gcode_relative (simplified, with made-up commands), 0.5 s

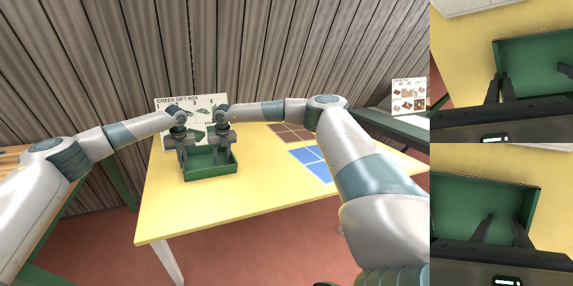R 657 -225 15, 0 0 -100, -7 -100 0, 50. L 669 -35 27, 0 1 -100, -7 -100 -1, 9. Base. Head -17 35. Camera 136 -28 518, 78 -24 -58, -30 -95 0

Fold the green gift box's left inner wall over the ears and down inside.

T1 G91 G1 X0.0 Y0.0 Z0.0 A0.0 B0.0 C0.0 S50.4
T2 G91 G1 X0.5 Y1.9 Z-2.2 A0.6 B0.2 C0.0 S23.6
